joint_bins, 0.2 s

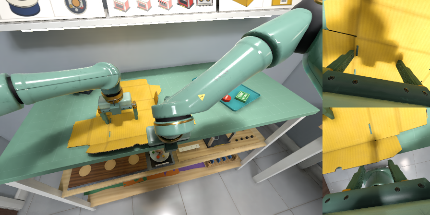R joints 124 20 -118 131 -125 79 -90, 391 -72 43, 27 -1 -96, 1 -100 1, 59. L joints 103 19 -102 83 120 -94 92, 551 80 15, 1 0 -100, 1 -100 0, 110. Torso joints 250. Base. Head -11 46. Camera 181 -16 436, 68 -14 -72, -20 -98 0

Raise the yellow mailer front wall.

134 132 132 117 143 128 110 138 128 128 128 128 128 128 128 255 128 128 128 128 128 128
